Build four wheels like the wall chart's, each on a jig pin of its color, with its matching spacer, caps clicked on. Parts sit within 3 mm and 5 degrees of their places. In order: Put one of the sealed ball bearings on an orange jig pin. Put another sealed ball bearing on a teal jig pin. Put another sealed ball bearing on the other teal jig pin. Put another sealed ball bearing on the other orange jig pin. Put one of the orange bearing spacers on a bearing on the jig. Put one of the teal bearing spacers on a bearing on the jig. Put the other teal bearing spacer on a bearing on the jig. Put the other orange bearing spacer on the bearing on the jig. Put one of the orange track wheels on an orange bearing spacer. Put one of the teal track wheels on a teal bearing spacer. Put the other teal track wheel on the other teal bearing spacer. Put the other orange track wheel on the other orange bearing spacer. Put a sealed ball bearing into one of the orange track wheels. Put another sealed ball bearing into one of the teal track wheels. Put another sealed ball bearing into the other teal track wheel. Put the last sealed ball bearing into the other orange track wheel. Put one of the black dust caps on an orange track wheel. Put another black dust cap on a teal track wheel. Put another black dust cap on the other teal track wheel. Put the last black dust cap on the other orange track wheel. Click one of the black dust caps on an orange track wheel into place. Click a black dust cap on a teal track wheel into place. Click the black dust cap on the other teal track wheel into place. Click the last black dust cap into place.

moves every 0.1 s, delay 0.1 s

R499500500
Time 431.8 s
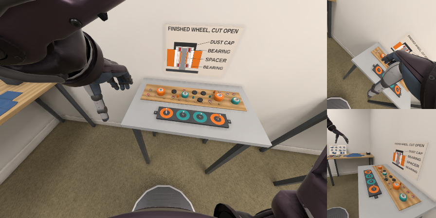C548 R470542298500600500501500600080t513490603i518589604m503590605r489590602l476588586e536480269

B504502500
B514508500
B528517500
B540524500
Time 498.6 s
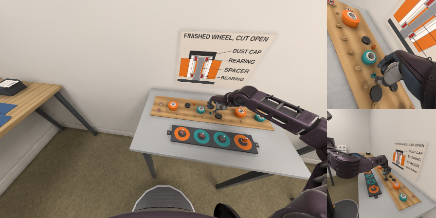C548 R567612352500600500466500594023t512522604i520557606m505557605r492533555l482533550e608561272

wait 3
R499499499
hold
hold
R500504499
R500508499
R500512499
R499513500
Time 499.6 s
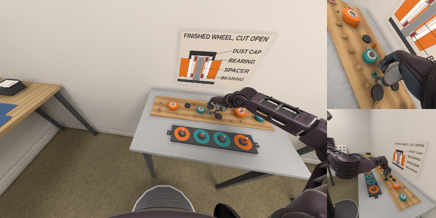C548 R567614352500600500466500594023t512522604i520557606m505557605r492533555l482533550e608562272

R499511500
R499507499
R499503499
hold
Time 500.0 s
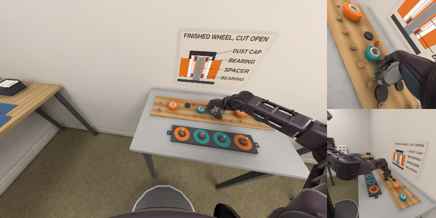C548 R567618352500600500466500594023t512522604i520557606m505557605r492533555l482533550e607563272

hold
Rt500504501i500494500m500496501
hold
Rt500505500i500493500m500495500
Rt500507500i500493500m500494500
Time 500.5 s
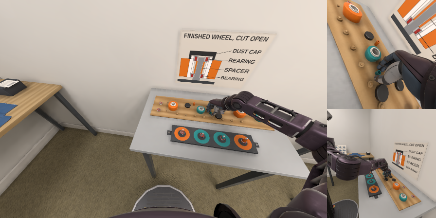C548 R567618352500600500466500594016t512524605i520552606m505554606r492533555l482533550e607563272

Ri500494500m500494500
Rt500506500i500493500m500495500
Rt500501499i500498499m500494499
Rt501506498i499496498m500498499
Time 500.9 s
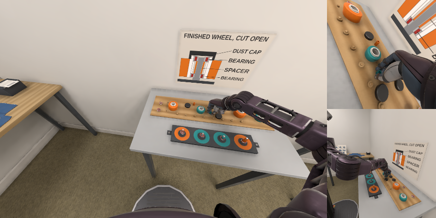C548 R567618352500600500466500594006t512528606i521547607m505548606r492533555l482533550e607563272

Rt501512496i498494497m500496497r500501499l500500499
Rt502519494i498492497m500495497r500500497l500500498
R499498499500499500500t502518494i498492497m500493497
R499491499500496500500i498491497m500493497l501500498
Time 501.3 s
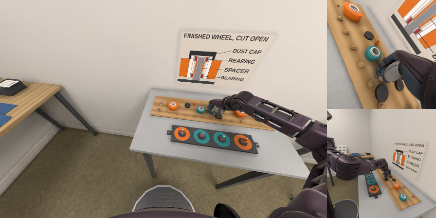C548 R567618352500600500466500594004t512530605i521546606m505548605r492534554l482533549e607563272

R498482497500492500500r500500498l501500498
R491474486500487500500r500500498
R483471473500484500500
R477477461500483500500m499491495r500500498l500500498
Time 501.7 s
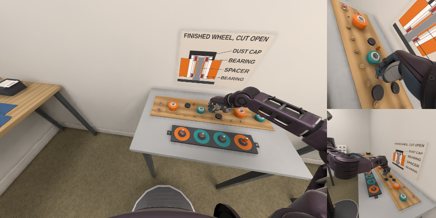C548 R565611348500600500454500589003t512531605i521545606m506548606r492533551l483533547e608561271

R473487455500483500500
R471495452499483500500
R471498451499482501500t503516494m500492496r500501498l500501498
R472501453499482501500
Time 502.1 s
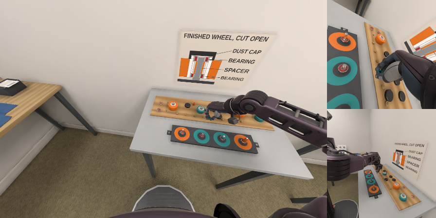C548 R554606330501600500434500575003t512531605i521545606m505548605r492533550l482533545e612558263

R475502459499483500500
R482505472499487500500
R490506485499491500500r500501499l500501499
R496504494
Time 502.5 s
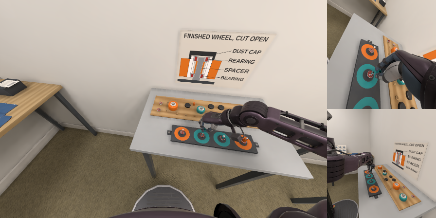C548 R546607316500600500420500560003t512531605i521545606m506548605r492534548l482534543e614557258

hold
hold
Rr499501500
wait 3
R499503500
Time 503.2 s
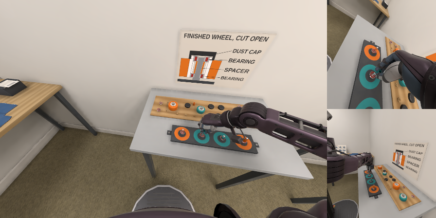C548 R546608315500600500418500558003t512531605i521545606m506548605r491536547l482535542e614558258

R499506499
R499507499
R499506500
R498507500
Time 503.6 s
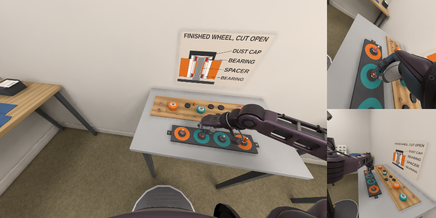C548 R546610315500600500418500558003t512531605i521545606m506548605r491536547l482535542e614558258

R499508500
R499509500
R499508500
Re500497501
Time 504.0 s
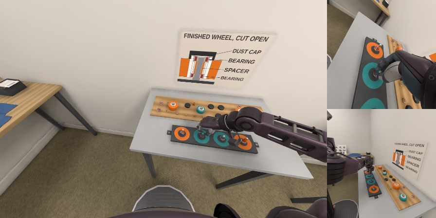C548 R546613315500600500418500558003t513531605i521545606m506548605r491536547l482535542e613559258

hold
hold
hold
Rt502512496i497493497m499493497
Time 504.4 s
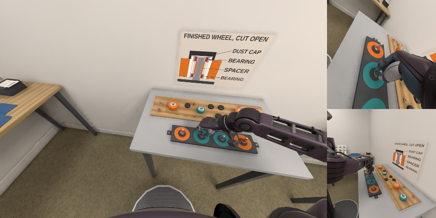C548 R546614315500600500418500558003t513531605i521545606m506548605r491536547l482535542e613558259

Rt501504499i499498499m500498499
Rt500499500i500501500m500501500
Rt500497500i500503500m500503500
Rt500495500i500505500m500505500
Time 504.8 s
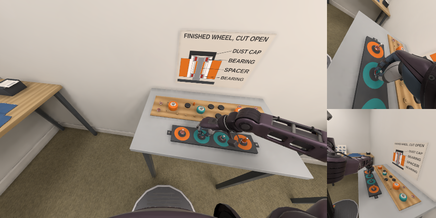C548 R546614315500600500418500558006t513529605i521547606m506549605r491536547l482535542e613558259

Rt500490499i501513499m500510499r500500501l500499503
Rt500494500i499511499m500507500r500498505
Ri499506500m500503500r500499504l500499505
Ri498500500l500499502
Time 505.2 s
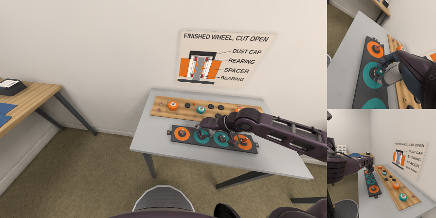C548 R546614315500600500418500558024t513521605i521558605m505558605r491534550l482534545e613558259

R499495500r500500502l500500501
R499490501500502500500l500500501
R499484509500509500500r500500502
R499482519500516500500r500500502l501500501
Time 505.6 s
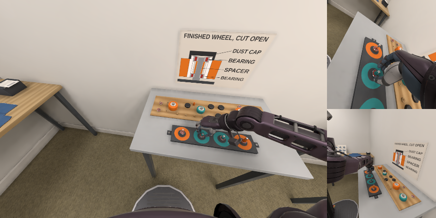C548 R546612315500600500420500560024t513521605i520558605m505557605r491534553l481533547e613558259

R499488530500519500500l501500501
R499495538500520500500l501500501
R499499542501520500500r500500501l500500501
R499500542501519500500l500500501
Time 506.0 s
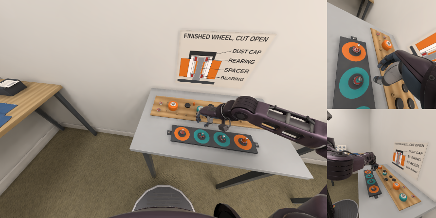C548 R546607328500600499439500579024t513521605i520558605m505557605r491534555l482533549e611559265

R499500542501520500500
R500499542500520500500
R500499542500520499500
R500500542501520499500
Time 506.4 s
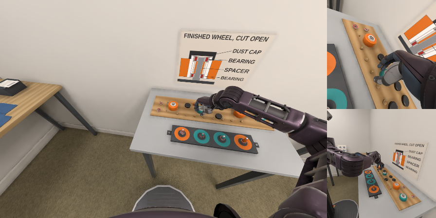C548 R546607346499600499463501593024t513521605i520558605m505557605r491534555l482533549e605562277

R499500542501520499500e478501529
R499501541501520499500
R499504534501519499500
R499508525501518500500
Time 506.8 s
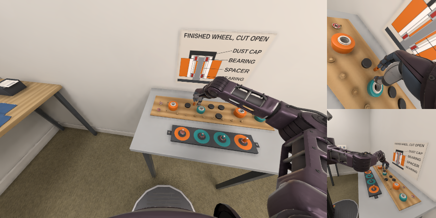C548 R546608363500600499490501600024t513521605i520558605m505557605r491534555l482533549e596563288

R500509514501515500500
R500507506501510499500
hold
R499501499500502500500
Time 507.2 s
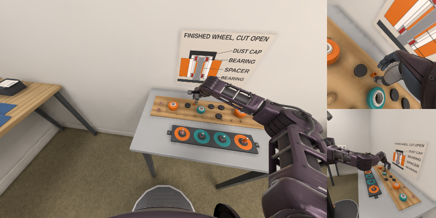C548 R546611368500600500508500600024t513521605i520558605m505557605r491534555l482533549e590565294

hold
R499499499500500500500
hold
hold
R499504499
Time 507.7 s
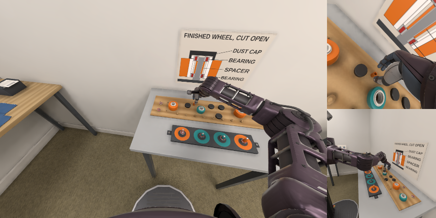C548 R546611368500600500509500600024t513521605i520558605m505557605r491534555l482533549e590566294

R499508499
R499512499
R499513499
R499511499
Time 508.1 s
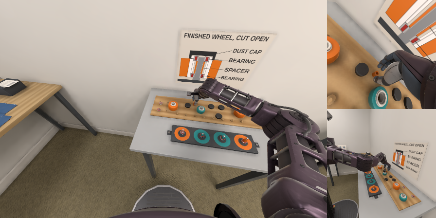C548 R546614368500600500509500600024t513521605i520558605m505557605r491534555l482533549e589567294

R499507499
hold
hold
hold
